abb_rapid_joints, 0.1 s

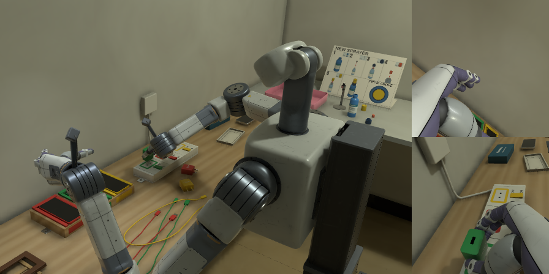R joints 87 26 -110 91 -143 96 0, 670 -205 88, 71 -2 -70, -2 -100 1, 34, tips 15 21 124, 23 70 125, 6 70 125, -10 43 56, -22 42 51. L joints 25 29 24 125 60 -82 79, 538 296 344, 47 -86 -21, -86 -50 12, 96, tips 15 12 123, 21 -106 124, 4 -106 125, -13 -107 122, -28 -104 102. Torso joints 655. Base. Camera -273 967 894, 46 -77 -44, -85 -53 5
T_ROB_R: MoveAbsJ [87.0,26.3,-110.4,90.9,-143.2,96.3,0.4], vmax, fine, tool0;
T_ROB_R: g_MoveTo 34.0;
T_ROB_R: Set_thumb [15.4,20.9,124.2];
T_ROB_R: Set_index [23.4,69.9,125.4];
T_ROB_R: Set_middle [5.6,69.8,125.5];
T_ROB_R: Set_ring [-10.2,42.6,55.7];
T_ROB_R: Set_little [-21.9,41.7,51.3];
T_ROB_L: MoveAbsJ [24.8,29.2,23.7,125.0,59.8,-82.1,78.8], vmax, fine, tool0;
T_ROB_L: g_MoveTo 96.0;
T_ROB_L: Set_thumb [15.0,12.0,123.1];
T_ROB_L: Set_index [21.1,-105.6,124.2];
T_ROB_L: Set_middle [4.0,-106.2,125.3];
T_ROB_L: Set_ring [-12.6,-106.9,121.5];
T_ROB_L: Set_little [-28.2,-104.4,102.2];
Set_torso [654.9];
Set_base [0.0,0.0,0.0];

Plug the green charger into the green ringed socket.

T_ROB_R: MoveAbsJ [87.1,26.2,-110.5,90.8,-143.0,96.3,-0.1], vmax, fine, tool0;
T_ROB_R: g_MoveTo 19.0;
T_ROB_R: Set_thumb [17.5,50.5,116.0];
T_ROB_R: Set_index [21.9,54.2,121.3];
T_ROB_R: Set_middle [5.2,54.1,119.9];
T_ROB_R: Set_ring [-10.5,42.1,56.1];
T_ROB_R: Set_little [-21.2,40.8,52.2];
T_ROB_L: MoveAbsJ [24.8,29.2,23.8,125.0,59.9,-82.1,78.7], vmax, fine, tool0;
Set_base [0.0,-0.1,0.0];
